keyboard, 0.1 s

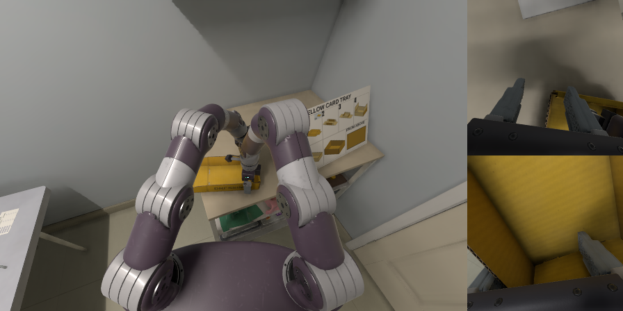R 70 720 422, 6 100 -2, 18 1 98, 94. L 97 647 543, 46 88 12, 6 10 -99, 60. Base. Camera 735, 0 78 62, 100 0 0

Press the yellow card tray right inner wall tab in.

L> f6 s1
